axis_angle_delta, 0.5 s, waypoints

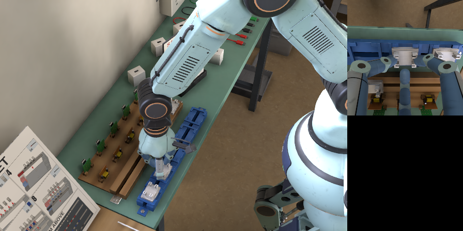R 407 171 48, -2 3 -100, 65 76 1, 25, tips 0 -24 146, 21 14 147, -11 6 142. Base. Camera 215 805 1031, 15 -63 -76, -97 -23 0

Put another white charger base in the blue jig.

position: 0.0 0.0 0.0; rotation: -0.01 -0.47 0.88 0.1; gripper: 3.0; thumb: 0.0 -0.4 0.0; index: 0.3 0.1 0.0; middle: -0.3 0.2 0.0
